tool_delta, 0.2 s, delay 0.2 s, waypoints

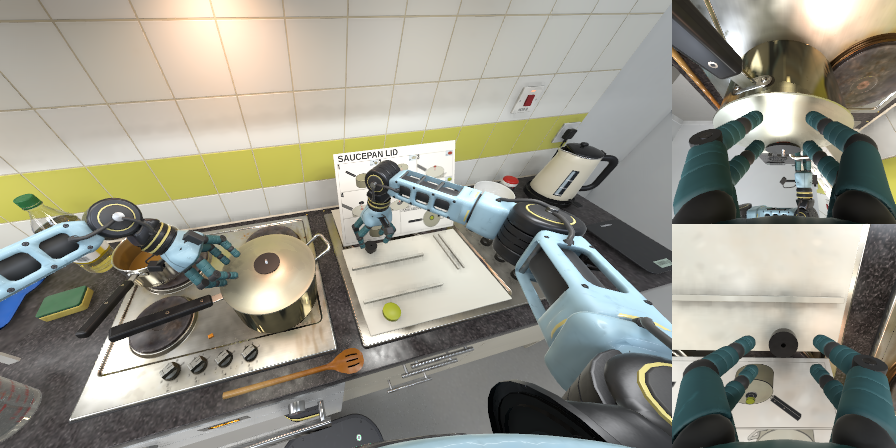R 114 524 463, 0 100 0, -97 0 -26, 59, tips 18 -37 131, 19 38 131, -19 38 131, -19 -38 131. L -252 443 299, 56 82 13, -22 0 97, 44, tips 19 30 131, 19 -30 131, -19 -30 131, -19 30 131. Base. Camera 616, 0 71 71, 100 0 0

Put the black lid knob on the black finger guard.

R498499534500499500485t500508500i500492500m500492500r500508500 L501500500500500500501t500500500i500499500m500501500r500500500 B500500500
